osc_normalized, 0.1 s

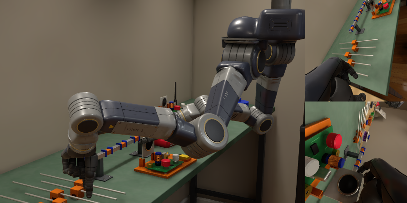R 461 75 105, 86 -7 -51, 8 100 -1, 50, tips 15 2 124, 16 90 126, 6 45 63, -10 43 56, -22 42 50. L 332 611 136, 0 0 -100, -71 71 0, 23, tips 16 -20 125, 16 -74 126, 6 -43 74, -10 -41 66, -21 -39 59. Base. Camera -262 1385 533, 47 -86 -19, -88 -48 1

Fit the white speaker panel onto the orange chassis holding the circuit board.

[0.002, 0.001, -0.012, 0.000, 0.000, 0.000, 0.28, 0.000, 0.000, 0.000, 0.000, 0.000, 0.000, 0.000, 0.000, 0.000, 0.000, 0.000, 0.000, 0.000, 0.000, 0.000, 0.000, 0.000, 0.000, 0.000, 0.000, 0.000, 0.52, 0.000, 0.000, 0.000, 0.000, 0.000, 0.000, 0.000, 0.000, 0.000, 0.000, 0.000, 0.000, 0.000, 0.000, 0.000, 0.000, 0.000, 0.000]
